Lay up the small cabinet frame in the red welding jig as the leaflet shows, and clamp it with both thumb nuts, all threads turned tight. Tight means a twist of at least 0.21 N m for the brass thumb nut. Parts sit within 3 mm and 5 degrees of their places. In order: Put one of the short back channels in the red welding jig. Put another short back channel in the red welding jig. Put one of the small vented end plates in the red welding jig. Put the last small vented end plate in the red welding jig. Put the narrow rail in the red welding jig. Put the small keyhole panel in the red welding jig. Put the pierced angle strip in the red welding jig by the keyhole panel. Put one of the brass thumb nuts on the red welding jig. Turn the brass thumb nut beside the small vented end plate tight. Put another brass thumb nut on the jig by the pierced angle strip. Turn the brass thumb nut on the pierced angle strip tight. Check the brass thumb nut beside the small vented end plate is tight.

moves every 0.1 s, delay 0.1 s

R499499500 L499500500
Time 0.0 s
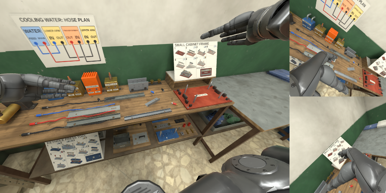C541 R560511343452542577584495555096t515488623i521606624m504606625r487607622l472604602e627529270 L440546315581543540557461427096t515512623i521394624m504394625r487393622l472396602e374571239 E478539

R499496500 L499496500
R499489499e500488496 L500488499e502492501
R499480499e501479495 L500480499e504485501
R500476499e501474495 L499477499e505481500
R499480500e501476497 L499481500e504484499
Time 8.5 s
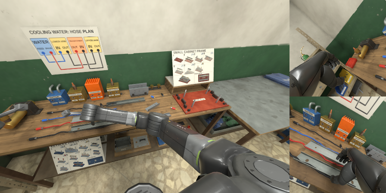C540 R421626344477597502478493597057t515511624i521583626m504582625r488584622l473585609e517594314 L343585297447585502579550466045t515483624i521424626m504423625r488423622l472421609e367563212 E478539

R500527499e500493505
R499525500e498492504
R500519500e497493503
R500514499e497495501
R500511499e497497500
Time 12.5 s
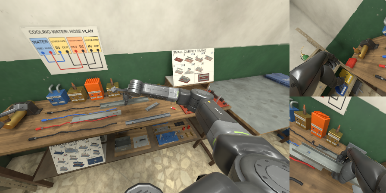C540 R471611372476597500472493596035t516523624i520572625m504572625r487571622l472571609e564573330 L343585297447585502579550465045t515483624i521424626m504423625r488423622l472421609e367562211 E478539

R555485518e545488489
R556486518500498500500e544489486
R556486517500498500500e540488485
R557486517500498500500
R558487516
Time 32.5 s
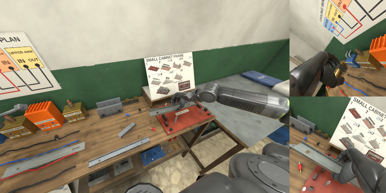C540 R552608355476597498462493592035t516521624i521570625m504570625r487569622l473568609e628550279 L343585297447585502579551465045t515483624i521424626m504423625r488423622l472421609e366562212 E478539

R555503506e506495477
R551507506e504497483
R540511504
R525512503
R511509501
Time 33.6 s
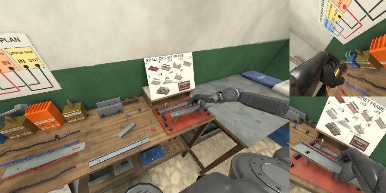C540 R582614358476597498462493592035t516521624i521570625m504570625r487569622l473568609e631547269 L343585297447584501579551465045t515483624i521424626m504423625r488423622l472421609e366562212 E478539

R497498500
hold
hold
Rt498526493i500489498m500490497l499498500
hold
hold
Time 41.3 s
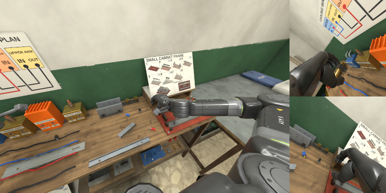C540 R515608357479592533468462587033t515523624i523571626m507571626r490540566l479539559e613560305 L343585297447585501579551465045t515483624i521424626m504423625r488423622l472421609e366562212 E478539

R444501510497500501500
R444501510495500500500
R445502510494499500500e447503530
R445501511493498501500e447499525
R446502511492498501500
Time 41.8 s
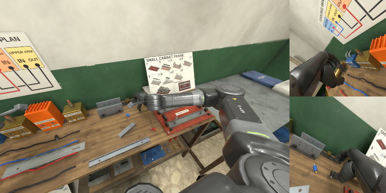C540 R487609362478594525467469589033t515523624i523571626m507571626r490540566l479539559e587564324 L343585297447585501579551465045t515483624i521424626m504423625r488423622l472421609e367562212 E478539

R445503510490498501500
R446503510489498501500
R445503511488498501500e447499509
R446504512487498501500e444496506
R449505511487498501500
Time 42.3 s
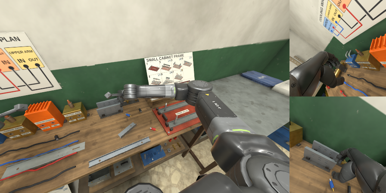C540 R458612367476597505464486592033t515523624i523571626m507571626r490540566l479539559e561564332 L343585297447585501579550465045t515483624i521424626m504423625r488423622l472421609e367562211 E478539

R452507510488498501500
R463506508490498501500
R475505506493498501500
R488503504496499500500
R497501501499500500500
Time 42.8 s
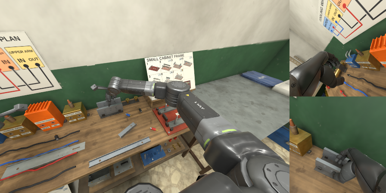C540 R439615370476596487461503592033t515523624i524571626m507571626r490540566l479539559e538564331 L343585297447585501579550465045t515483624i521424626m504423625r488423622l472421609e367562211 E478539

R501499500
hold
hold
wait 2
R503499499
hold
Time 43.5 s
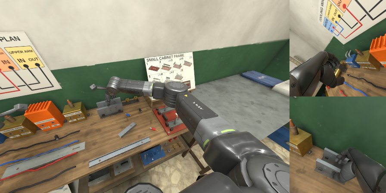C540 R438615371476596486461503592033t515523624i523571626m507571626r490540566l479539559e535565331 L343585297447585501579550465045t515483624i521424626m504423625r488423622l472421609e367562211 E478539

hold
hold
R502506501
R503514501500501501500
R503520501
R503520501
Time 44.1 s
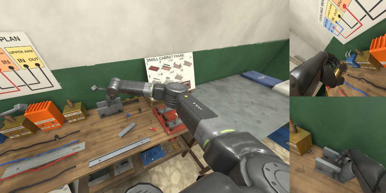C540 R439618371476596486462503592033t515523624i523571626m507571626r490540566l479539559e536566331 L343585297447585501579550465045t515483624i521424626m504423625r488423622l472421609e367562211 E478539

R502519500
R502516500
R502515499
R502513499e499505498
R501507499e498501499
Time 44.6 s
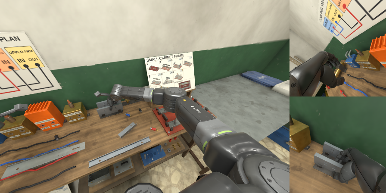C540 R439628371475596486462503592033t515523624i523571626m507571626r490540566l479539559e536572330 L343585297447585501579550465045t515483624i521424626m504423625r488423622l472421609e367562211 E478539

hold
hold
hold
Rt500505500i500494500m500494500
hold
Rt500505500i500493500m500494500
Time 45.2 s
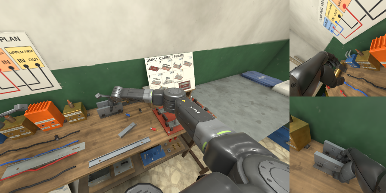C540 R439630371475596487462503592027t515526625i524568626m507568626r490540566l479539559e535572330 L343585297447585501579550465045t515483624i521424626m504423625r488423622l472421609e367562211 E478539

Rt500505500i500494500m500494500
Rt500504500i500494500m500494500
Rt500504500i500493500m500494500
Rt500505500i500493500m500494500
Rt500505500i500493500m500494500
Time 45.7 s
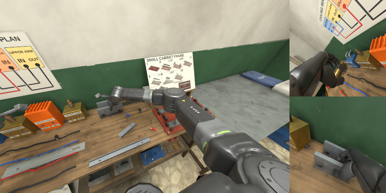C540 R439630371475596487462503592011t515532625i524558626m507558626r490540566l479539559e535572330 L343585297447585501579550465045t515483624i521424626m504423625r488423622l472421609e367562211 E478539

Rt500505500i500494499m500494499
Rt500505500m500495499
R501495499t500504499i499495499m500498499r500500499
R501487499t501510496i498494498m499497498r500500497l500501498
R501478499t501516494i497489496m499495497l501500497
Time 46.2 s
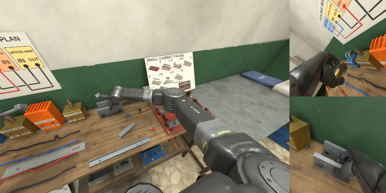C540 R439629371476596486462503592002t515536625i525555627m507551625r490540566l479539559e535572329 L343585297447585501579550465045t515483624i521424626m504423625r488423622l472421609e367562211 E478539

R502471499i497488495r500500497l501500497
R505465498501503501500t502516494r500500497l501500498
R513465498500508500500r500500497l500500498
R523463497499514500500i498491497r500500497l500500498e516479506
R535466495498517499500i498494497m500496498r500500497l500500498e524478506
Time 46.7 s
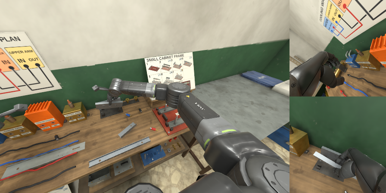C540 R442615371474596488469503595000t515537624i523551625m506550624r491540561l479539555e538566331 L343585297447585502579550466045t515483624i521424626m504423625r488423622l472421609e367562211 E478539

R545468493499520499500
R549473492498520500500r499501497l500501498
R551476491498521500500
R552479491498521499500
R553481491498521499500i499494498r500501499l500501499e532488498
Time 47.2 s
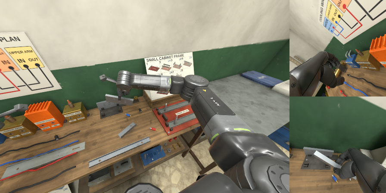C540 R464601367472596495503506600000t515537624i523551625m506550624r490541557l479540552e554558333 L343585297447585502579550465045t515483624i521424626m504423625r488423622l472421609e367562211 E478539

R553483491498520500500e535489496
R554486490498520500500e536492494
R554488490498520500500m499495497r500502499l500501499e532494493
R555491491497521500500e534496491
R555494491497521500500e533497490
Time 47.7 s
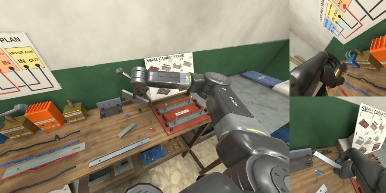C540 R490594363471596503538509592000t515537624i523551625m506550624r490543556l478542551e572554331 L343585297447585502579550465045t515483624i521424626m504423625r488423622l472421609e367562211 E478539

R555497491498520500500
R555502490498520500500
R554504490498520501500
R554510490498521501500
R550518491498521501500
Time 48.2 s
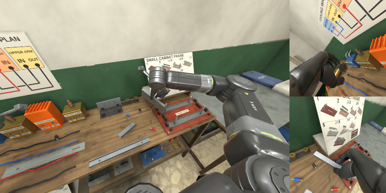C540 R517595359471595510567513573000t515537624i523551625m506550624r490543556l478542550e589554324 L343585297447585501579550465045t515483624i521424626m504423625r488423622l472421609e367562211 E478539

R547526491499521501500
R537533492499520501500e519509486
R527538494499519501500e509509492
R516537497499516500500
R507528498499511500500
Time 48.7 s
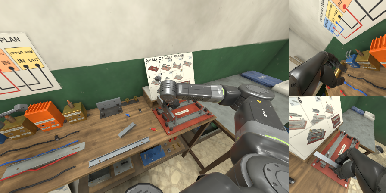C540 R536611356474595518588515545000t515537624i523551625m506550624r490543556l478542550e601559317 L343585297447585502579551465045t515483624i521424626m504423625r488423622l472421609e366562212 E478539

R502515499500506500500
R501506499500503500500
hold
hold
hold
Rt501515494i499495498
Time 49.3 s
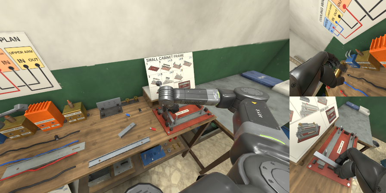C540 R537617356476595520591516537000t515537624i523551625m506550624r490543556l478542550e600562317 L343585297447585501579551465045t515483624i521424626m504423625r488423622l472421609e367562212 E478539

hold
R500498499
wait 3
R500498500498500501500
R501498501496499502500
R501498502494498502500
R502498502493498502500
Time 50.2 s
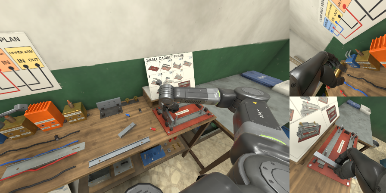C540 R537617356474595516591518538000t515537624i523551625m506550624r490543556l478542550e600562317 L343585297447585501579550465045t515483624i521424626m504423625r488423622l472421609e367562212 E478539

R502497501492499503500
R502497501492499503500
R501497502492498503500
R501498502493498503500
R501498501494499503500
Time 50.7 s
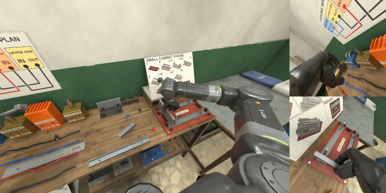C540 R537616356469595502589528537000t515537624i523551625m506550624r490543556l478542550e601561316 L343585297447585501579551465045t515483624i521424626m504423625r488423622l472421609e367562212 E478539

R501498501495499502500
R501498500497499501500
hold
hold
R501502499501500500500
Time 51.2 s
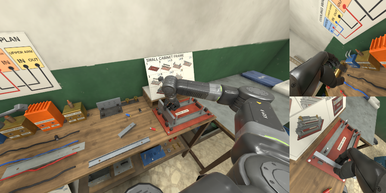C540 R537616357467594496587532537000t515537624i523551625m506551624r490543556l478542550e601560316 L343585297447585501579551465045t515483624i521424626m504423625r488423622l472421609e367562211 E478539

R501505498502500501500
R501509497502500501500
R501510497503500501500
R501510498
R501509499
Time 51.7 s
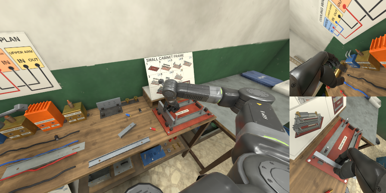C540 R537620356466594499587532538000t515537624i523551625m506551624r490543556l478542550e602562315 L343585297447585501579551465045t515483624i521424626m504423625r488423622l472421609e367562211 E478539

R501506498
R502504497
R501503498498501500500
R500504500497501499500
R499505502496500498500
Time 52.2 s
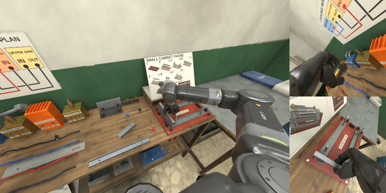C540 R538624356466594498587532537000t515537624i523551625m506551624r490543556l478542550e603563315 L343585297447585501579551465045t515483624i521424626m504423625r488423622l472421609e367562212 E478539

R500506503i499496499m500494497
R500506502498500499500
R500504501
R500502500
hold
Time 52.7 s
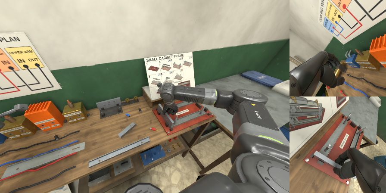C540 R537627357468595494588532535000t515537624i524552626m506550624r490543556l478542550e600564316 L343585297447585501579551465045t515483624i521424626m504423625r488423622l472421609e367562211 E478539

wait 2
Rt500508498i499497499m500497499
Rt500501500i500501500m500500501
Rt500499500m500501500
Rt500499500i500502500m500502500
Rt500498499i500502500m500503499
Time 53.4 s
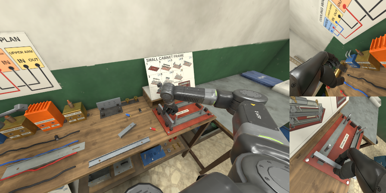C540 R537627357468595494588532535002t515535624i524553626m507551624r490543556l478542550e600564316 L343585297447585501579551465045t515483624i521424626m504423625r488423622l472421609e367562212 E478539

Rt500498500i500503500m500503500
Rt500492500i500511500m500511501r500498504l500498503
Rt500487500i500516500m500516501r500499503l500499503
Rt500490500m500514501r500498507l501498506
Rt500495500r500499504l501499503
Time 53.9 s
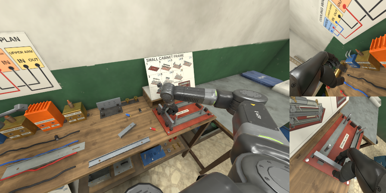C540 R537627357468595494588532535026t515525624i523567625m507566624r490542559l478541553e600564316 L343585297447585501579551465045t515483624i521424626m504423625r488423622l472421609e367562212 E478539

Rr500500504
Rr500500502l500500502
R502496500r500500502
R505490501r500500502
R506482501r500500502l500500502
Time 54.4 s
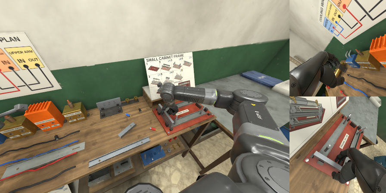C540 R538626357468595494588532535033t515522624i523571625m507570625r490541564l478539558e600564316 L343585297447585501579550465045t515483624i521424626m504423625r488423622l472421609e367562212 E478539

R504474501r500499501
R499469500502498500500l501500501e502487500
R495468500505496499500
R487473502509493499500
R477479504512490499500
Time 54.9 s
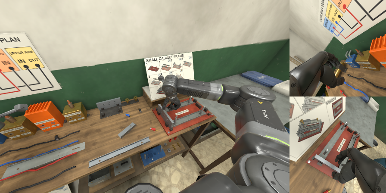C540 R538613358469595498587529540033t515522624i523571625m507570625r490540566l479539559e602560316 L343585297447585501579551465045t515483624i521424626m504423625r488423622l472421609e367562212 E478539

R469486506515489498500
R466491507516489497500
R464495507516489497500
R464496508516488497500
R463498508516488497500e474502514
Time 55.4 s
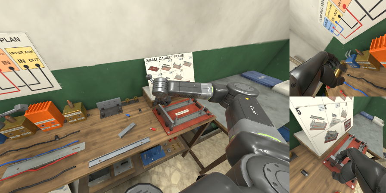C540 R522608362472594517578512562033t515522624i523571625m507571625r490540566l479539559e593560322 L343585297447585501579550465045t515483624i521424626m504423625r488423622l472421609e367562212 E478539

R463499508515489496500e472502514
R462500508515489496500e470504513
R461501508515488495500e468504512
R460502509515487495500e467502511
R459502510514487494500
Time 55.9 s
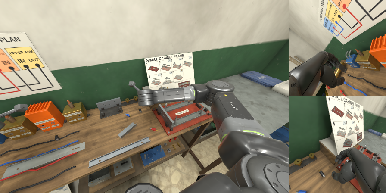C540 R502608367474590535563488577033t515522624i523571625m507571625r490540566l479539559e578561328 L343585297447585501579551465045t515483624i521424626m504423625r488423622l472421609e367562212 E478539

R457503510513487494500
R456503510512486493500
R456504511511485493500
R455504512509484493500e467500503
R454505512507483493500e468498502
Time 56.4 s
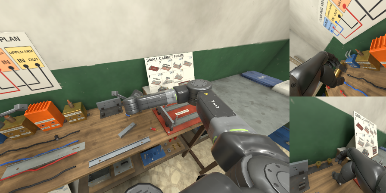C540 R480609373474584547540465585033t515522624i523571625m507571625r490540566l479539559e561563332 L343585297447585501579550465045t515483624i521424626m504423625r488423622l472421609e367562212 E478539

R453504513506482493500e469496501
R454505513503482493500e472498500
R455504513501482494500e474498499
R455505513500481495500e475498498
R455504514499481496500e475498497
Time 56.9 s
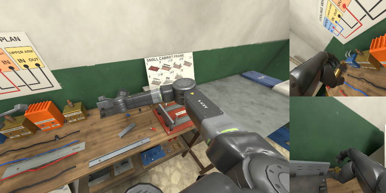C540 R455613380470585544508456590033t515522624i523571625m507571625r490540566l479539559e545562333 L343585297447585501579550465045t515483624i521424626m504423625r488423622l472421609e367562211 E478539

R457504514497481497500e477499496
R461503513496482499500e477500496
R468501511496485500500
R478500507497490500500
R488498504498494501500
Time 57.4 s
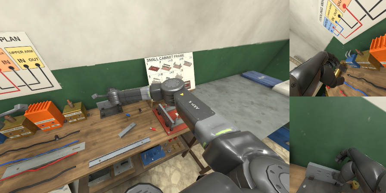C540 R435615386463588530479461590033t515522624i523571625m507571625r490540566l479539559e533561331 L343585297447585501579550465045t515483624i521424626m504423625r488423622l472421609e367562211 E478539

hold
hold
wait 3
R502499500
hold
hold
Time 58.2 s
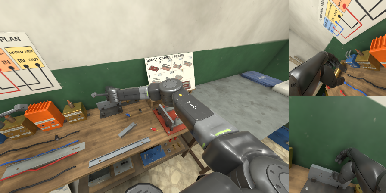C540 R433615387462588527476462589033t515522624i523571625m507571625r490540566l479539559e531562330 L343585297447585501579550465045t515483624i521424626m504423625r488423622l472421609e367562211 E478539

R502499499
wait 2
R501507501t500504500i500496500m500496500
R500515503
R499521503t501500500i500499500m500501500
R499521502t500505499i500497499m500499499
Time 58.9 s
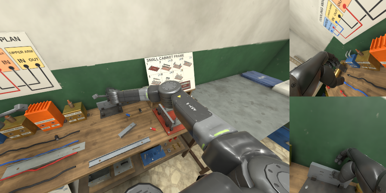C540 R432619387462588527476462589027t515526624i523567626m507567625r490540566l479539559e530564330 L343585297447585501579550465045t515483624i521424626m504423625r488423622l472421609e367562211 E478539

R501519501500501500500t500501500i500499500m500499500
R501517499t500502500i500498500m500499500e493508496
R501514499500500500500t501507498i500496499m500497499r500500498l500500498
R502512499t500500501i500501500m500499501r500500501l500499500
R502508499t500502500i500499500m500499500r499500500
